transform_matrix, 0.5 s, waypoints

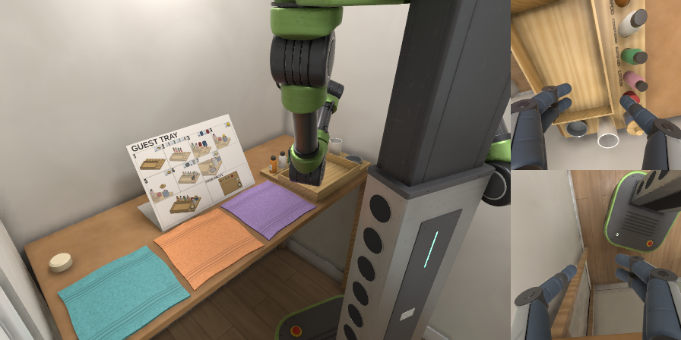R 168 -297 -13, 0 0 -100, -34 94 0, 55, tips 0 -37 146, 12 36 147, -12 36 147. L 476 -88 148, 1 -1 -100, 100 6 1, 70, tips 0 44 145, 12 -43 146, -12 -43 146. Base. Camera -519 574 677, 81 -32 -50, -38 -93 -2
right matrix: -0.939 -0.343 -0.001 0.168 -0.343 0.939 0.003 -0.297 0.000 0.003 -1.000 -0.013; gripper: 0.055; thumb: 0.000 -0.037 0.146; index: 0.012 0.036 0.147; middle: -0.012 0.036 0.147
left matrix: -0.060 0.998 0.009 0.476 0.998 0.060 -0.007 -0.088 -0.008 0.008 -1.000 0.148; gripper: 0.070; thumb: 0.000 0.044 0.145; index: 0.012 -0.043 0.146; middle: -0.012 -0.043 0.146
base: 0.000 0.000 0.000

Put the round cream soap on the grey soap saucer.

right matrix: -0.939 -0.344 0.000 0.167 -0.344 0.939 0.001 -0.297 0.000 0.001 -1.000 -0.013; index: 0.012 0.036 0.146; middle: -0.012 0.036 0.146
left matrix: -0.425 0.905 0.003 0.419 0.905 0.425 0.001 0.125 0.000 0.004 -1.000 0.146
